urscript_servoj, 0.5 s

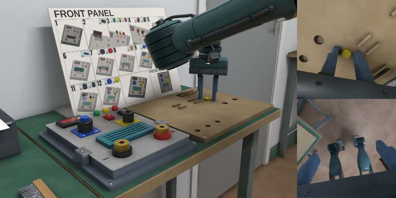R joints 113 26 -91 99 -68 95 -105, 412 -63 270, 0 0 -100, 0 -100 0, 110. L joints 50 50 -55 98 66 -95 13, 461 281 14, 0 0 -100, 44 90 0, 30. Torso joints 367. Base. Camera -338 581 269, 94 -14 -30, -15 -99 -1
servoj([1.9759, 0.4477, -1.5905, 1.7358, -1.1841, 1.6628, -1.8389]) # right
rq_move(0) # right
servoj([0.8678, 0.8768, -0.9594, 1.7185, 1.1543, -1.6644, 0.2292]) # left
rq_move(185) # left
set_torso([0.367])
set_base([0.000, 0.000, 0.0000])

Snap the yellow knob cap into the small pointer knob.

servoj([0.8692, 0.8755, -0.9589, 1.7168, 1.1544, -1.6656, 0.2284]) # left
rq_move(254) # left
set_base([0.000, 0.000, 0.0001])
